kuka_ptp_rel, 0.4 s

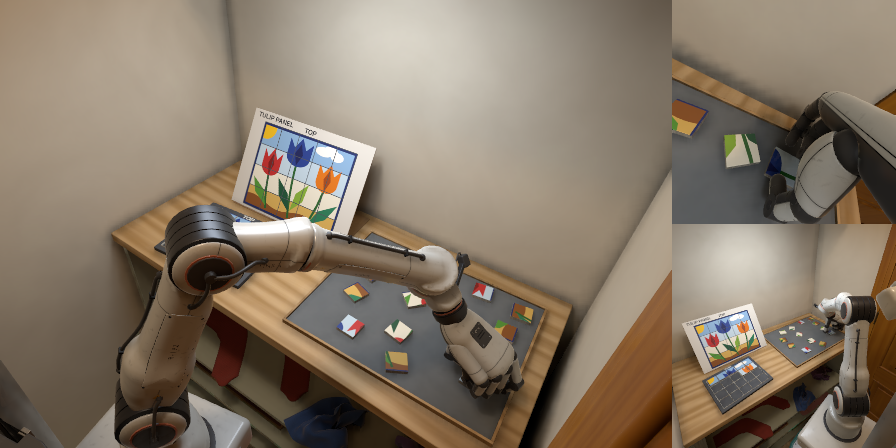R joints 48 16 102 -56 52 75, 416 -527 23, 12 -4 -99, -31 -95 0, 30, tips 23 30 157, 23 102 158, 9 62 105, -14 57 94, -30 55 84. Torso joints 357. Base. Camera -213 -435 858, 73 28 -62, 39 -92 4

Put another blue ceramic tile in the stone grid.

PTP_REL {A1 0.03, A2 0.73, A3 0.55, A4 -0.56, A5 -1.13, A6 1.55}
GRIP(30.0)
